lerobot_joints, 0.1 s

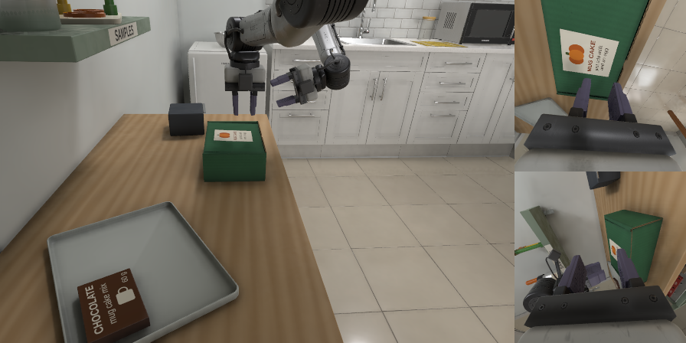R joints -5 27 -107 80 -85 -85 34, 40 -102 167, 90 28 -34, -32 -10 -94, 51. L joints -20 15 -53 103 -8 -79 -17, 102 42 156, 0 0 -100, -95 -30 0, 31. Torso joints 695. Base. Camera -95 818 402, 18 -87 -47, -98 -22 3
{"right_j1.pos": -5.4, "right_j2.pos": 27.2, "right_j3.pos": -107.2, "right_j4.pos": 80.4, "right_j5.pos": -85.1, "right_j6.pos": -84.9, "right_j7.pos": 33.5, "right_grip.pos": 54, "left_j1.pos": -20.5, "left_j2.pos": 14.5, "left_j3.pos": -53.2, "left_j4.pos": 102.7, "left_j5.pos": -8.2, "left_j6.pos": -78.9, "left_j7.pos": -16.8, "left_grip.pos": 33, "t1.pos": 695.4, "forward.pos": 0.0, "left.pos": 0.0, "turn_left.pos": 0.0}

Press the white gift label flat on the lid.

{"right_j1.pos": -5.4, "right_j2.pos": 27.4, "right_j3.pos": -107.2, "right_j4.pos": 80.7, "right_j5.pos": -85.1, "right_j6.pos": -84.9, "right_j7.pos": 33.3, "right_grip.pos": 97, "left_j1.pos": -22.0, "left_j2.pos": 18.8, "left_j3.pos": -52.8, "left_j4.pos": 112.2, "left_j5.pos": -6.8, "left_j6.pos": -84.2, "left_j7.pos": -17.0, "left_grip.pos": 75, "t1.pos": 694.4, "forward.pos": 0.0, "left.pos": 0.0, "turn_left.pos": 0.0}
